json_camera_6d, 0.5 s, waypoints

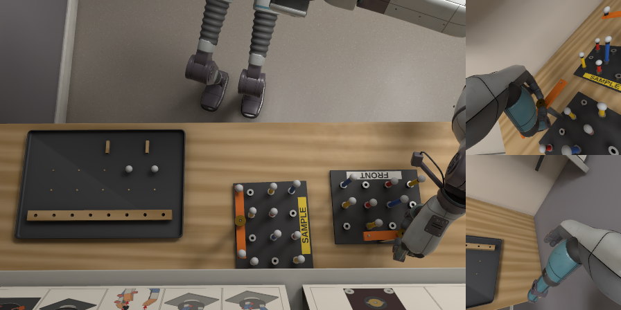R -649 -84 889, -1 27 96, -47 85 -24, 119, tips 21 -14 152, 30 130 154, 6 130 155. L 390 185 991, 0 25 97, 38 -89 23, 8, tips 24 -37 132, 26 -77 135, 9 -54 84. Camera 1154, 0 -27 -96
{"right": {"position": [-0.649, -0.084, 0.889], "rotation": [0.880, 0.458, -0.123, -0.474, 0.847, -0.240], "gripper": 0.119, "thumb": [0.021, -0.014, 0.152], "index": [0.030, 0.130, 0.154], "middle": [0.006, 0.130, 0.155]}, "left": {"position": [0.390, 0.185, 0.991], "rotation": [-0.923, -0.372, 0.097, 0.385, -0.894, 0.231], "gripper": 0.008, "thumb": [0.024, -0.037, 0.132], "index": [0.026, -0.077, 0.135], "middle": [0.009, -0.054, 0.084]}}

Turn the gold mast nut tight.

{"right": {"position": [-0.649, -0.083, 0.890], "rotation": [0.880, 0.458, -0.123, -0.474, 0.847, -0.240], "gripper": 0.119, "thumb": [0.021, -0.014, 0.152], "index": [0.030, 0.130, 0.154], "middle": [0.006, 0.130, 0.155]}, "left": {"position": [0.387, 0.185, 0.989], "rotation": [-0.274, -0.928, 0.252, 0.962, -0.262, 0.081], "gripper": 0.000, "thumb": [0.025, -0.041, 0.132], "index": [0.027, -0.073, 0.134], "middle": [0.009, -0.055, 0.081]}}
